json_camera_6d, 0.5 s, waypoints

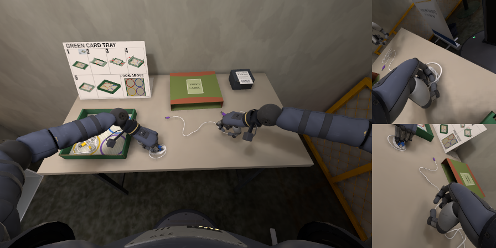R 180 41 687, 0 58 81, -78 -51 36, 6, tips 17 32 106, 18 62 108, 7 43 74, -10 40 66, -21 39 59. L -164 125 729, 2 59 81, -95 -24 20, 0, tips 17 -38 106, 19 -53 107, 7 -44 66, -9 -40 59, -21 -40 53. Base. Head 0 54. Camera 1460, 0 -58 -81
{"right": {"position": [0.180, 0.041, 0.687], "rotation": [-0.625, 0.632, -0.458, -0.780, -0.509, 0.363], "gripper": 0.006, "thumb": [0.017, 0.032, 0.106], "index": [0.018, 0.062, 0.108], "middle": [0.007, 0.043, 0.074], "ring": [-0.010, 0.040, 0.066], "little": [-0.021, 0.039, 0.059]}, "left": {"position": [-0.164, 0.125, 0.729], "rotation": [-0.313, 0.772, -0.553, -0.949, -0.242, 0.200], "gripper": 0.000, "thumb": [0.017, -0.038, 0.106], "index": [0.019, -0.053, 0.107], "middle": [0.007, -0.044, 0.066], "ring": [-0.009, -0.040, 0.059], "little": [-0.021, -0.040, 0.053]}, "base": [0.000, 0.000, 0.000], "head": [0.000, 0.948]}

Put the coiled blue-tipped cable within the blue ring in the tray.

{"right": {"position": [0.179, 0.041, 0.687], "rotation": [-0.625, 0.632, -0.458, -0.780, -0.508, 0.364], "gripper": 0.006, "thumb": [0.017, 0.032, 0.107], "index": [0.018, 0.062, 0.108], "middle": [0.007, 0.043, 0.074], "ring": [-0.010, 0.040, 0.066], "little": [-0.021, 0.039, 0.059]}, "left": {"position": [-0.173, 0.084, 0.681], "rotation": [-0.142, 0.803, -0.579, -0.988, -0.083, 0.127], "gripper": 0.000, "thumb": [0.019, -0.047, 0.101], "index": [0.021, -0.044, 0.103], "middle": [0.007, -0.045, 0.062], "ring": [-0.009, -0.041, 0.057], "little": [-0.021, -0.041, 0.051]}, "base": [0.000, 0.000, 0.001], "head": [0.001, 0.948]}
